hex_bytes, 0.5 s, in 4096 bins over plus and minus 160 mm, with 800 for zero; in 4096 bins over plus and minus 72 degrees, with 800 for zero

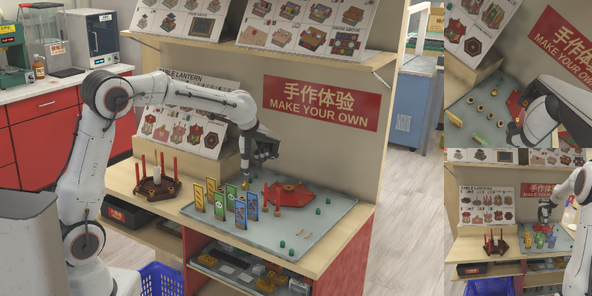R 103 682 1415, -1 100 0, 55 1 84, 33, tips 24 31 169, 21 108 174, 9 62 105, -14 57 94, -30 55 84. Base. Camera 831, 0 39 92, 100 0 0

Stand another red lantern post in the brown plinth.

8008008008008008004567D56958028099367EA800800800800800800800800800800800800
